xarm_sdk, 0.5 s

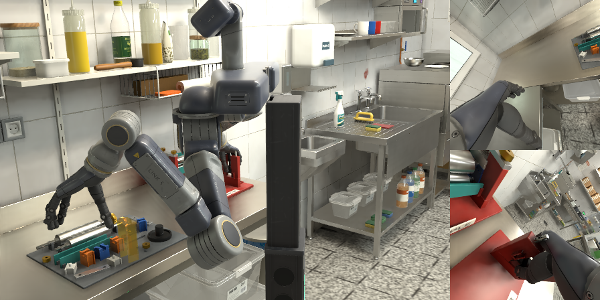R 201 -792 100, -16 6 -99, -32 -95 -1, 24, tips 18 26 125, 21 66 127, 3 63 126, -12 74 122, -27 76 109. L 281 458 364, 0 0 -100, -100 0 0, 96, tips 15 12 123, 21 -106 124, 4 -106 125, -13 -107 122, -28 -104 102. Base. Camera -210 1326 768, 19 -95 -26, -98 -19 -3
right.set_servo_cartesian([201.1, -792.0, 99.6, -179.6, 9.8, -18.8])
right.set_gripper_position(208)
right.move_thumb(18.0, 26.0, 125.4)
right.move_index(21.5, 65.9, 126.6)
right.move_middle(3.5, 63.2, 126.2)
right.move_ring(-12.5, 74.0, 121.8)
right.move_little(-27.3, 76.0, 109.2)
left.set_servo_cartesian([281.1, 457.7, 363.9, 179.9, 0.0, -90.0])
left.set_gripper_position(850)
left.move_thumb(15.1, 12.0, 123.1)
left.move_index(21.1, -105.7, 124.2)
left.move_middle(4.0, -106.2, 125.3)
left.move_ring(-12.5, -106.9, 121.5)
left.move_little(-28.1, -104.4, 102.2)
base.move(0.0, 0.0, 0.0)

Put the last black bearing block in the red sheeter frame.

right.set_servo_cartesian([202.4, -792.0, 98.9, -179.5, 9.7, -18.7])
right.set_gripper_position(269)
right.move_thumb(17.6, 21.6, 125.4)
right.move_index(21.5, 70.2, 126.8)
right.move_middle(3.3, 67.2, 126.5)
right.move_ring(-12.5, 78.1, 121.8)
right.move_little(-27.3, 80.1, 109.2)
left.set_servo_cartesian([281.9, 457.5, 363.8, 179.8, 0.0, -90.0])
